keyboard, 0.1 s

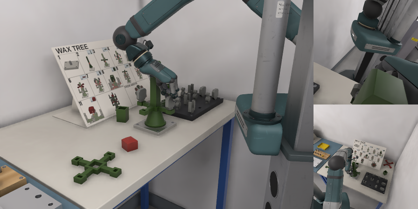R 46 298 902, 24 94 25, 75 -1 -66, 3, tips 16 34 124, 16 58 126, 7 44 66. Base. Camera 1220, 0 34 94, 100 -1 0

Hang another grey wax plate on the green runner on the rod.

> z5 thumb 0 -1 0 index 0 1 0
